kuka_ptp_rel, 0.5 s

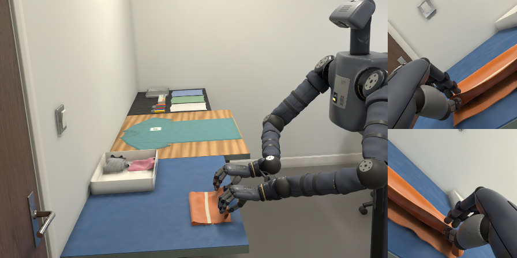R joints 46 12 -90 82 -32 -80 94, 600 -7 41, 64 -17 -75, 77 1 64, 5, tips 15 37 124, 21 56 127, 4 57 126, -13 58 122, -29 60 110. L joints 32 44 -68 94 -42 -37 101, 613 184 40, 63 -11 -77, -76 14 -64, 4, tips 15 -37 124, 21 -56 127, 4 -57 125, -13 -58 123, -29 -62 111. Torso joints 735. Base. Camera 863 1680 748, -10 -96 -26, -99 12 -6

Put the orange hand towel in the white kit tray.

R: GRIP(34.6)
R: SET_thumb({thumb_x -0.2, thumb_y -4.8, thumb_z -0.1})
R: SET_index({index_x 0.0, index_y 3.9, index_z -0.6})
R: SET_middle({middle_x 0.1, middle_y 4.5, middle_z -1.5})
R: SET_ring({ring_x 0.1, ring_y 5.5, ring_z -1.3})
R: SET_little({little_x 1.3, little_y 6.4, little_z -1.2})
L: GRIP(34.3)
L: SET_thumb({thumb_x -0.2, thumb_y 4.3, thumb_z 0.1})
L: SET_index({index_x -0.3, index_y -3.3, index_z -0.6})
L: SET_middle({middle_x 0.1, middle_y -6.5, middle_z -0.2})
L: SET_ring({ring_x 0.1, ring_y -6.9, ring_z -0.4})
L: SET_little({little_x 1.5, little_y -4.6, little_z -1.2})
